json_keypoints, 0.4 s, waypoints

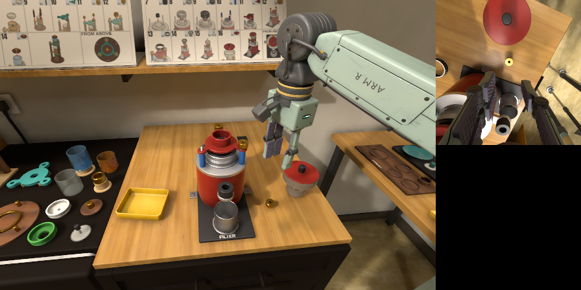R 624 -150 177, 1 0 -100, -90 -44 -1, 38. Base. Head -1 35. Camera 244 -1 476, 82 -1 -57, -2 -100 0
{"arm": {"points": [623.3, -150.6, 297.3, 650.2, -137.6, 177.5, 598.0, -162.9, 177.1]}, "base": [0.0, 0.0, 0.000], "head": [-0.018, 0.612]}

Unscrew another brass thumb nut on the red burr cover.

{"arm": {"points": [652.3, -112.3, 355.6, 680.6, -119.1, 235.6, 624.1, -106.2, 235.6]}, "head": [-0.020, 0.611]}
